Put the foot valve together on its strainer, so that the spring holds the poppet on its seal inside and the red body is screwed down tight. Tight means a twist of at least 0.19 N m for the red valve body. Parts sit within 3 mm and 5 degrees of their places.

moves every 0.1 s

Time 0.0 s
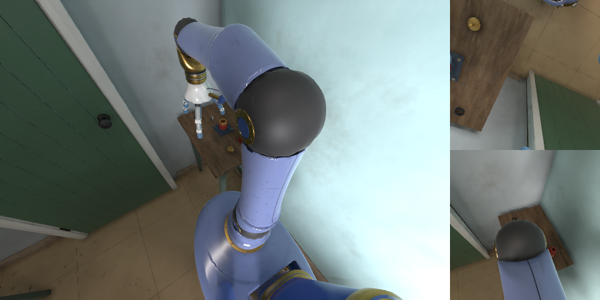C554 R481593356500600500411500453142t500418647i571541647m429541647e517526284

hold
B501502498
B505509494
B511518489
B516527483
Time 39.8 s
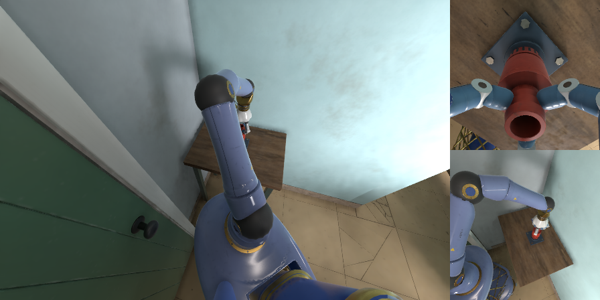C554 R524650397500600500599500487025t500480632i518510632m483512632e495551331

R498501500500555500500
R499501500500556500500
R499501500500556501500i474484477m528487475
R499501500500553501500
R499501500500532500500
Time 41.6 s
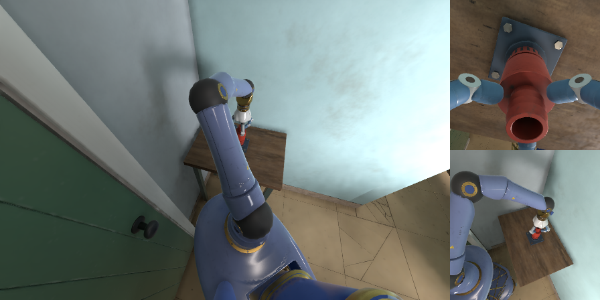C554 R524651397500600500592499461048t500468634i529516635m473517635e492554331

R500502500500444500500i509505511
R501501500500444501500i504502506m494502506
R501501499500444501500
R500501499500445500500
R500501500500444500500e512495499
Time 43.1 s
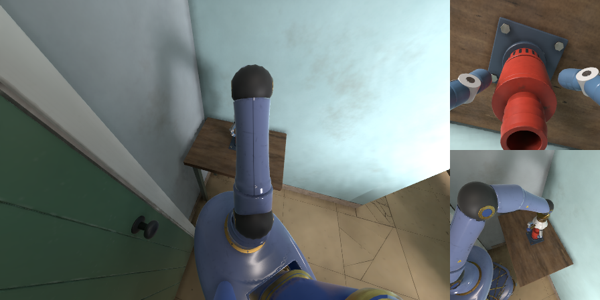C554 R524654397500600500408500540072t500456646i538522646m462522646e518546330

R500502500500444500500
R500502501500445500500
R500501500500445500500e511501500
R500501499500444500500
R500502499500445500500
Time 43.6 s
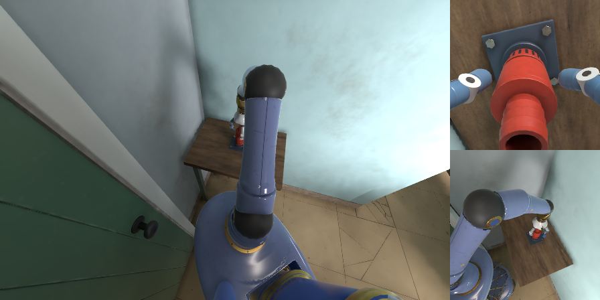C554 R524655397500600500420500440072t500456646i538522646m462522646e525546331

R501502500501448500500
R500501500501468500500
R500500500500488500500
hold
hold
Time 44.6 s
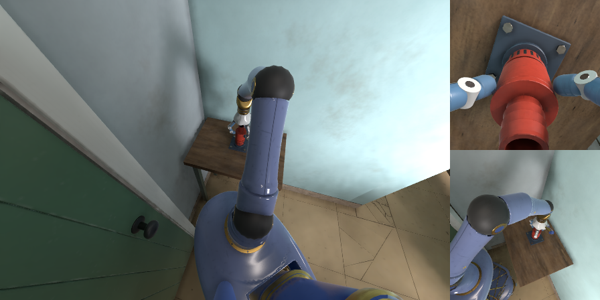C554 R524655397500600500457500410058t500463638i531518639m468519639e529547331

Ri496498494m504498494
Rt500500503i500500499m504498495
R499499500500504500500t500509501i488493497m512493497
R499499500500524500500t500521494i476486489m523486490
R500500500500544500500t500530485i467481478m531482482
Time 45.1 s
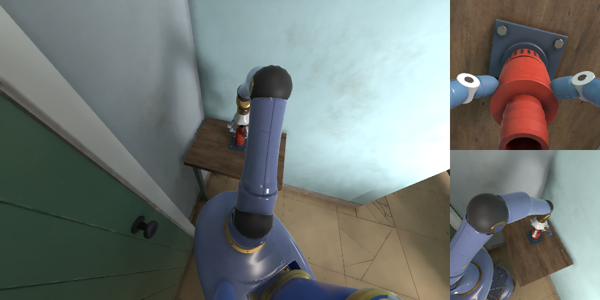C554 R524655397500600500444500417052t500465640i529516636m472517635e527546331

R500500500500554500500m530482481
R500500500500556500500i468483479
R500500500500556500500
R500500500500555500500m529481482
R500500499499556500500
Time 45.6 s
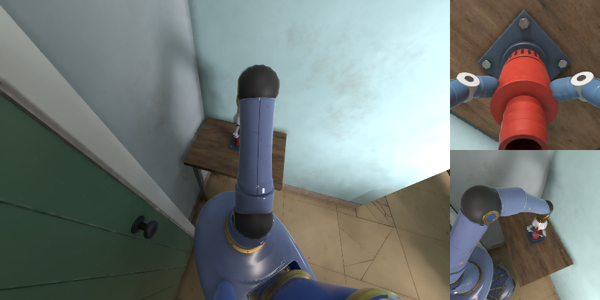C554 R524655397500600500401500515051t500465640i528516636m472517635e520546331

R500500499499557500500e482502501
R500500500500556500500
R500500499500556500500i470482480
R500500499499556500500
R499501499499556500500
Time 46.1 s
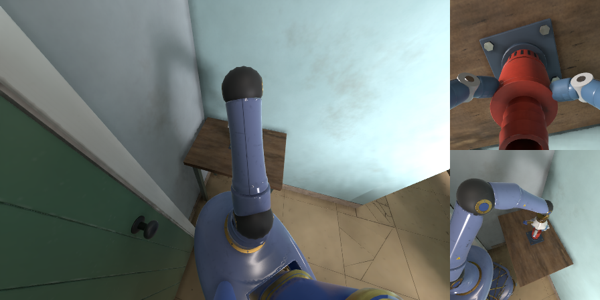C554 R524655397500600500464500593050t500466640i528517636m471517636e512547331

R499501499500555500500
R499501499500556501500
R499501499499556501500t500529484
R499501499499556501500e481507502
R499501499500556501500
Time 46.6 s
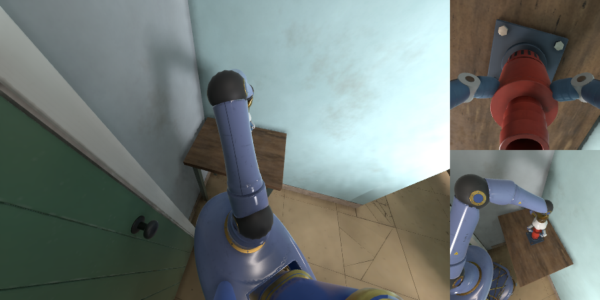C554 R524655397500600500554500584050t500466640i528517636m471517636e503550332

R498501498500556501500
R498501499500555501500
R498501499500556500500
R498501499500556501500
R498501499500555501500
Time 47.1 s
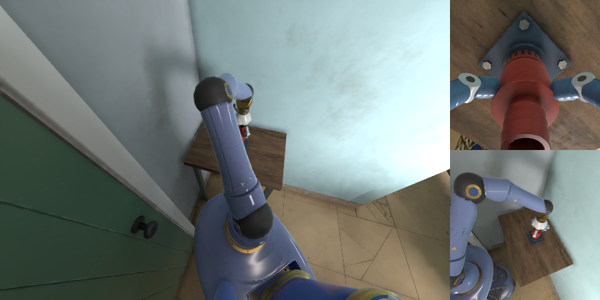C554 R524655397500600500599500485050t500466640i528517636m472518636e494554332

R498501499500555501500
R498501499500556501500e482512502
R498501499500556500500t500529483m529479483
R497501499500552500500
R498501499501533500500
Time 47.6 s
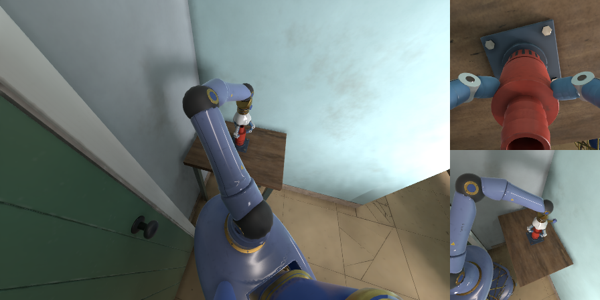C554 R524655397500600499543499410050t500466640i529517636m472518636e486560334

hold
R498502499500502500500
hold
Rt500530481i469482480m528480483
Rt500524486i475486487m522484489
Rt500508497i491495497m508494498
R497501499501498500500t500499501i500500501m500500501
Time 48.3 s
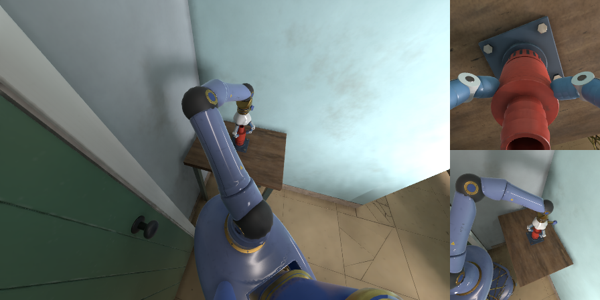C554 R524655397500600499538499407051t500466640i529517637m472518636e485561334

Rt500499502i500500502m499500502
R498502499500494500500t500499502i500500503m499501503
R499502500500476500500t500499503i500500504m498501504
R500501500500456501500t500494505i502501507m495502507
R500500500500445501500i504502508m494503507
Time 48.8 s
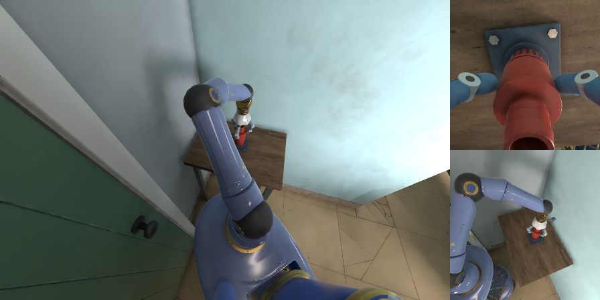C554 R524656397500600500567500426060t500461645i534520643m469520642e488558333

R500500500500443500500t500495502i505503506m495502505
R500499500500444500500i502501501m497501502e513490498
R501499500500445500500i500500498
R500500500500445500500m499500500
R500500500500444500500
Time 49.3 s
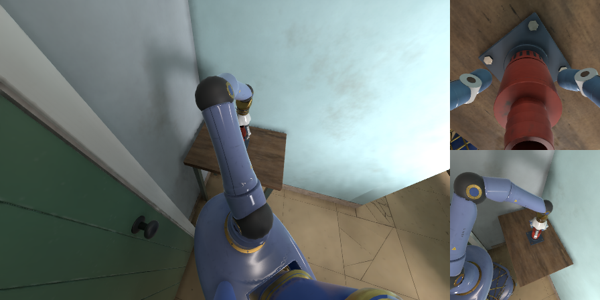C554 R524656397500600500599500511070t500457647i537521647m463522646e496553332

R501499500500444500500
R501499500500444500500t500500499
R500499500500444500500
R500500500500444500500
R500500500500444500500
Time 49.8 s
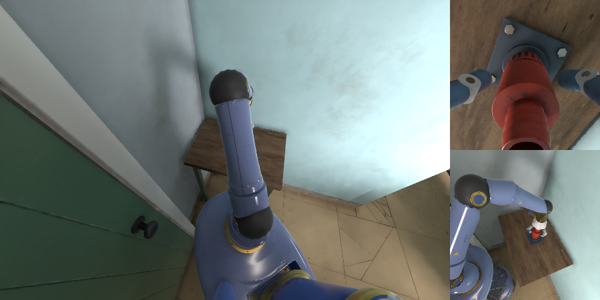C554 R524656397500600500531500595070t500457646i537521646m463522646e505549332

R500500500500444500500
R500499500500444500500
R501500500500445500500e513498500
R501500500500445500500
R500499500500444500500
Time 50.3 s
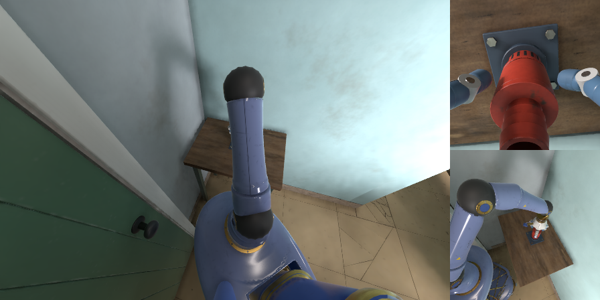C554 R524656397500600500433500575070t500457646i537521646m463522646e513547331

R500499500500444500500
R500500500500445500500
R500500500500445500500
R500500500500445500500
R500500500500444500500
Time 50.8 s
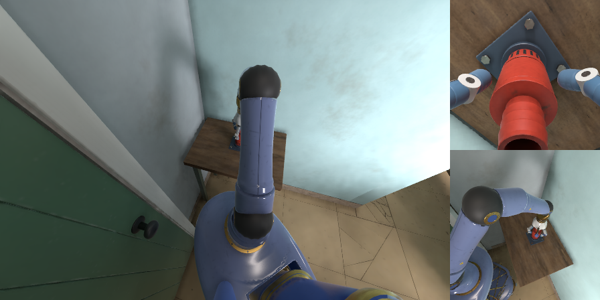C554 R524656397500600500402500480070t500456646i537521646m463522646e522546331

R501500500500448500500
R501499500500468500500
R500499500500488500500
hold
hold
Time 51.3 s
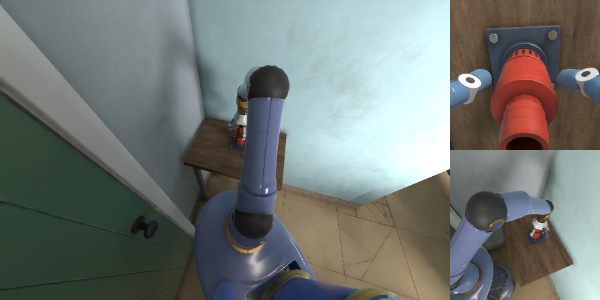C554 R524656397500600500424500435070t500456646i537521646m463522646e526547331

Rt500503497i498499497m502499497
Rt500505494i496498494m504498494
R500500499500501500500t500505494i496498494
Rt500505494i496498494m503498494
R500500500t500504495i496498494m503498494
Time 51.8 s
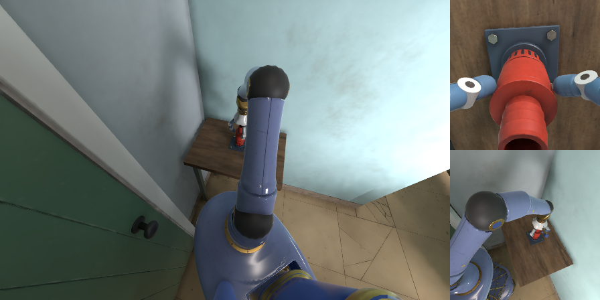C554 R524656397500600500423500436058t500463638i531518638m468519639e526546331

R500500500500501500500t500502498i496498494m504498494
Rt500498504i500499500m500499500
R500499500500504500500t500509501i488493497m513492497
R500499500500523500500t500522493i476486489m525485488
R500500500500544500500t500530485i467482478m534481477
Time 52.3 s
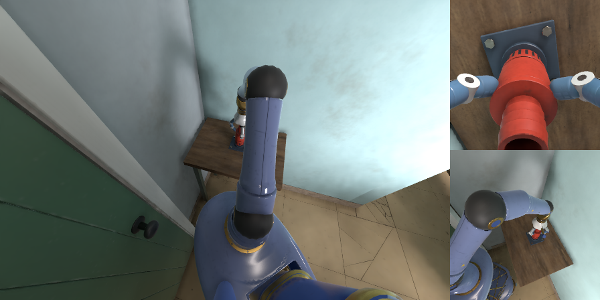C554 R524656397500600500410500456052t500465640i529516636m471517637e525546331

R500500500500554500500m532481478
R500500500500556500500t500528486e481501500
R500500500500557500500i469483479
R500500500500556500500
R500500499500556500500
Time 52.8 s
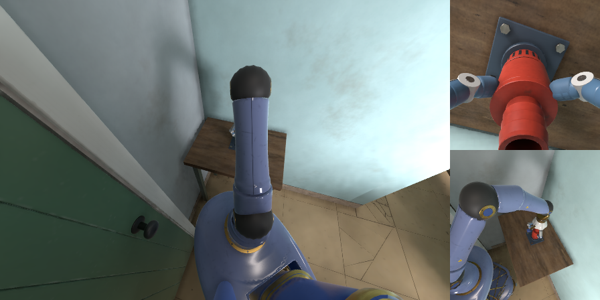C554 R524656397500600500417500556051t500466640i528516636m471517636e516547331

R500500499500556500500
R500500499500556500500
R499500499500556500500
R499500499500555500500
R499500499500556500500
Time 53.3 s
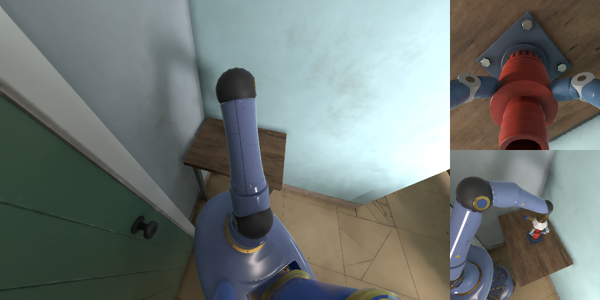C554 R524656397500600500496500600051t500466640i528517636m471517636e508548331

R499500499500556500500
R499500498500555500500e481506501
R499500498500556500500
R498500498500557500500
R498501499500556500500
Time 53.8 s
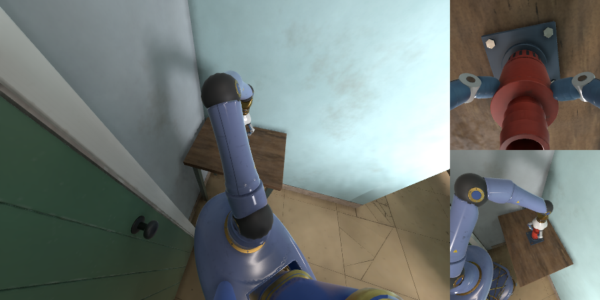C554 R524656397500600500590500544051t500466640i528517636m471517636e499551332

R498501499500555500500
R498501499500555500500
R498501499500556500500m532482479
R498501499500556501500e481511502
R497501499500556500500
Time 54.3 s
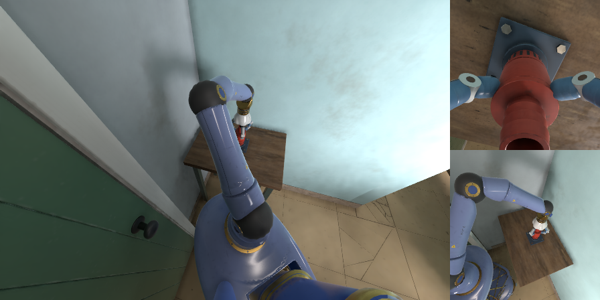C554 R524656397500600500583500444051t500466640i529516636m472518636e490557333

R497501499500555500500
R498501499500551500500
R498501499500532500500
R498501499500512500500
hold
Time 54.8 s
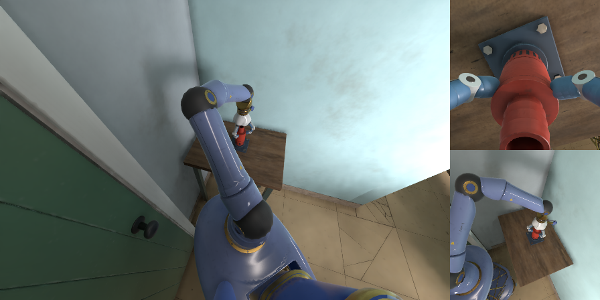C554 R524656397501600500536500407051t500466640i530516636m472518636e484561334

Ri467484480
Rt500521491i474488486m524485486
Rt500508498i490495497m509494497
R498501500499498501500t500499500i500500501m500500501
Rt500500501i500500502m499501502
R498502500500495500500t500499502i500500503m499501503
R498502499500476500500t500498503i500500504m499500504
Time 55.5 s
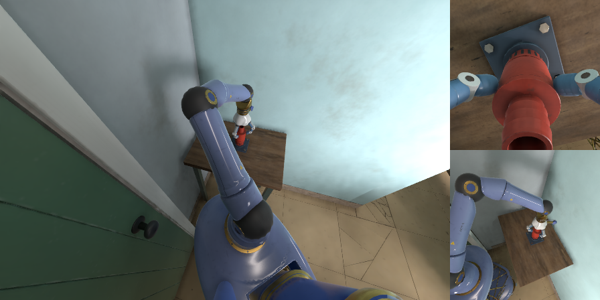C554 R524656397500600500543500410057t500464643i533518639m470519639e485561334

R499501499500455500500t500494505i503502507m496502507
R501499500500445500500t500493504i504503508m494502506
R500499500500444500500t500495502i504503507m495502504
R500499500500444500500i501502502m497501501e515491498
R501499500500444500500i499500499m498500500
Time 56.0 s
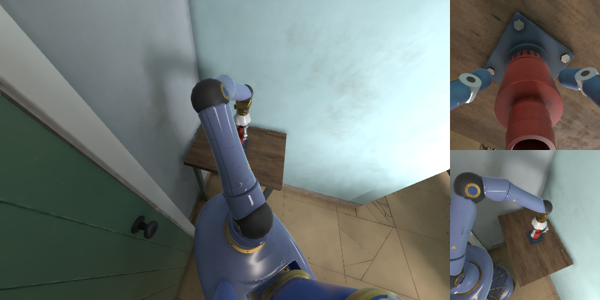C554 R524656397500600500599500487070t500456647i538522648m464522646e492555333

R501500500500444500500t500500499
R501500500500443500500i500500499m499500500
R500499500500444500500
R500499500500444500500
R501500500500445500500
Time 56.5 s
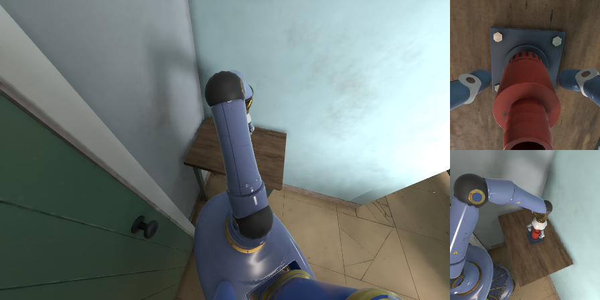C554 R524656397500600500568499573070t500457646i537522646m463521646e502550332

R500500500499444500500
R500500500500445500500
R500499500500445500500e513496500
R500499500500445500500
R500500500500444500500
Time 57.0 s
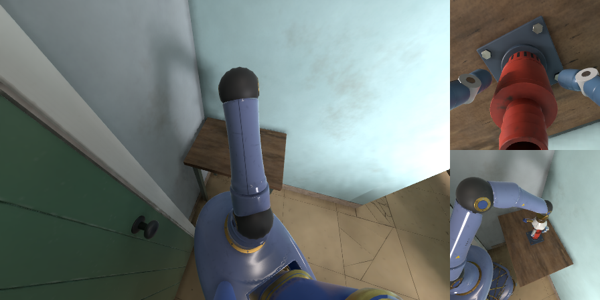C554 R524656397500600500461500592070t500457646i537522646m463521646e510548331

R501500500500444500500
R500499500500445500500
R500499500500445500500
R500500500500444500500
R500500500500444500500
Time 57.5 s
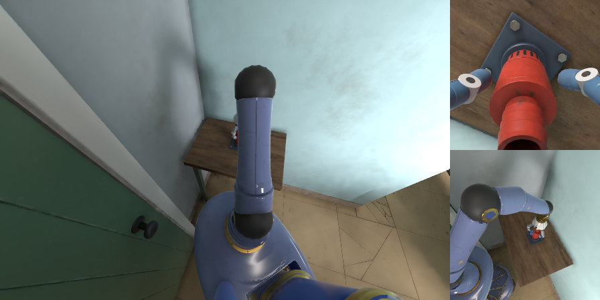C554 R524656397500600500401500513070t500457646i537522646m463521646e519546331

R500500500500444500500
R501500500500444500500
R501500500500449500500
R500500500500468500500
R499500500501488500500
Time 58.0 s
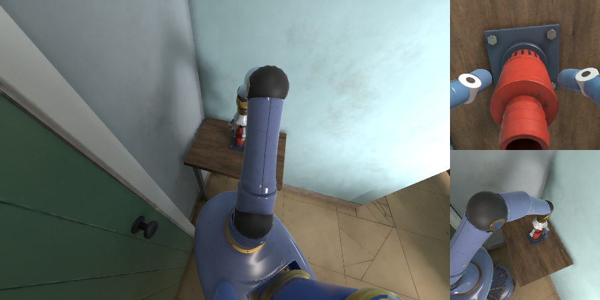C554 R524656397500600499421500438070t500457646i537522646m463521646e526547331

hold
hold
Rt500503497i498499497m502499497
R500499500499501500500t500505494i496498494m504498494
Rt500505494i496498494m504498494
R501500500500501500500t500504494i496498494m504498494
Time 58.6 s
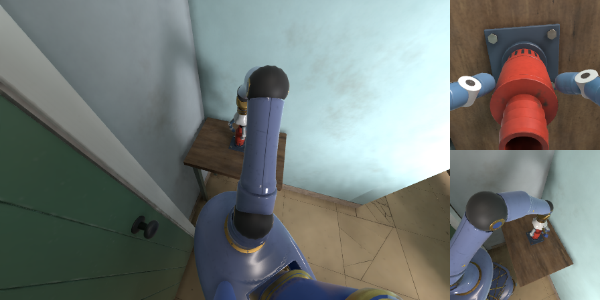C554 R524656397500600500422500437061t500461641i533520641m467519641e526547331

Rt500504495i496498494m504498494
R500500499500501500500i496497494m504498494
R499500499500501500500t500501501i499499499m500499500
R500499500500505500500t500509501i488493497m512493497e495499500
R500499500500524500500t500522495i476486489m524486489e490499500
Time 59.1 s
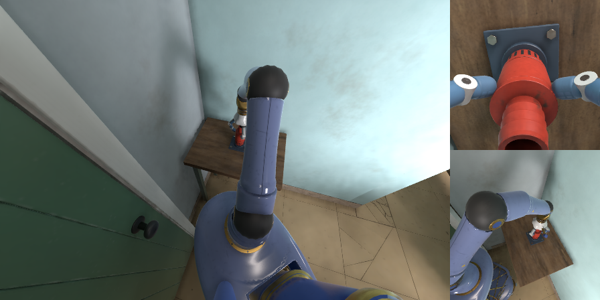C554 R524656397500600500420500440054t500464639i530517636m470517636e525547331

R500500500500544500500t500530487i468481479m532481478
R500500500500554500500m531482479
R500501499500556500500i469482480
R499501499500556501500t500528485
R499501499500556501500
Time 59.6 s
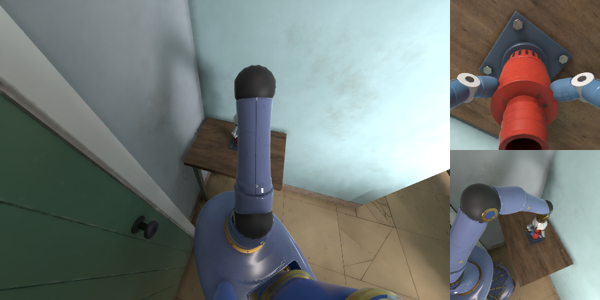C554 R524656397500600500404500529051t500466640i528517636m471516636e518547331

R499501499499556500500
R499501499499556500500
R499501499500556500500
R499501499500556500500
R499501499500556500500e481505500
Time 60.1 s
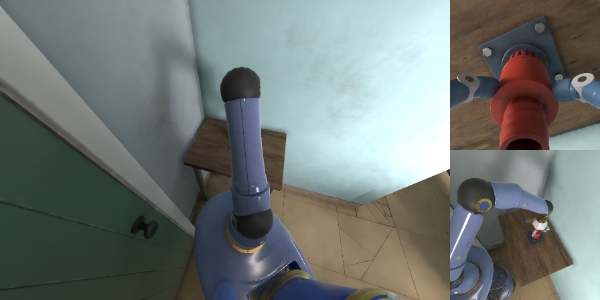C554 R524656397500600500477500597051t500466639i528517636m471517636e510548332

R499501499500556500500t500528485i471481481m531482480
R499501499500555500500
R498501499500556500500
R498501499500557500500
R498501499500556500500
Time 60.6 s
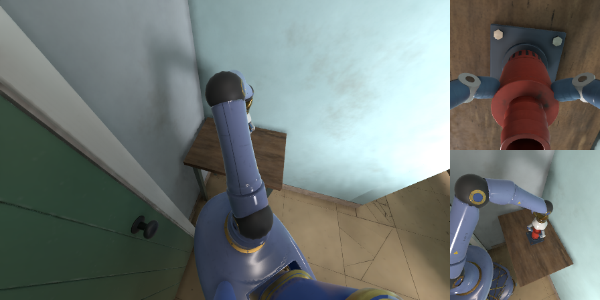C554 R524656397500600500565500576051t500466639i528518636m472517636e501551332

R498501499500556500500
R498501499500556500500e480510502
R498501499500556501500
R498501499500557500500i470480481m530480481
R498501499500557500500
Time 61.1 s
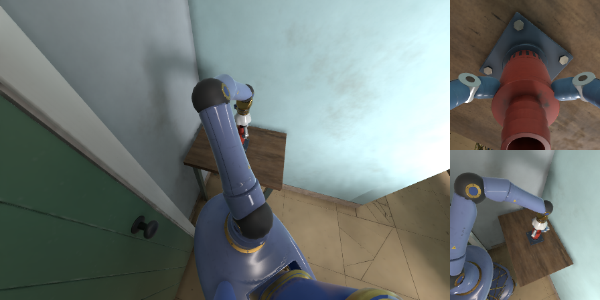C554 R524656397500600500596500471051t500466639i529517636m472517636e492555333

R498501499500555500500
R498502499500556501500t500528483i469481480m529480481
R498502499500552501500e484514503
R498501500500532500500
R498501500499512500500
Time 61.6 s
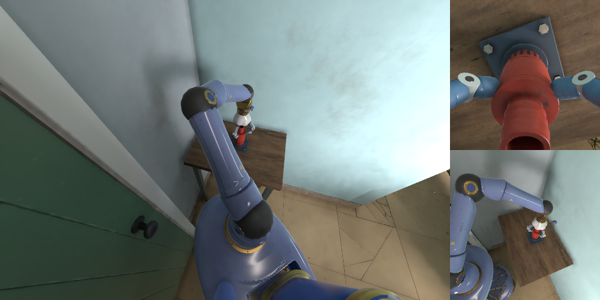C554 R524656397501600500536500407050t500466639i529517637m473517636e484561334

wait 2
Rt500523489i475485487m522485488
Rt500508497i491494497m508494497
Rt500499501i500500501m500500501
R498502499500495501500i500500502m500500502
R498502499500475501500t500499502i500500503m499500503
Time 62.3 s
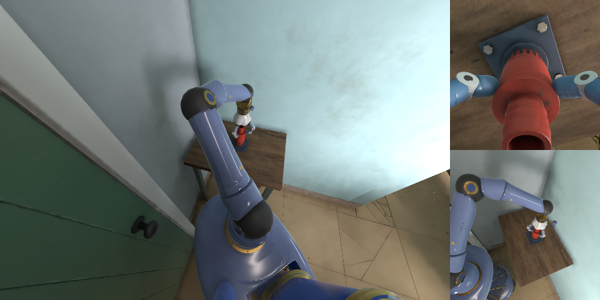C554 R524656397500600500537500407055t500464641i532519638m471518637e484561334

R499502500500455500500t500498503i500500504m499501504
R500500501500445500500t500496505i503500507m495503507
R500500500500444500500t500494505i505501508m493503507
R501499500500444500500t500496502i505502506m494502504
R501499500500444500500t500497501i502501501
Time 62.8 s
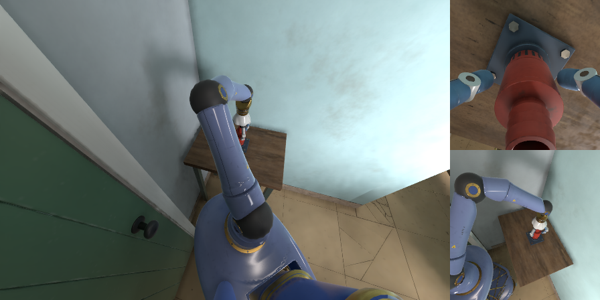C554 R524656397500600500594500465067t500458647i537521647m465521646e492555333

R500499500500444500500
R500500500500444500500t500499500i499500498m499501500
R500500500500443501500e515493499
R500500500500444501500
R500499500500445500500
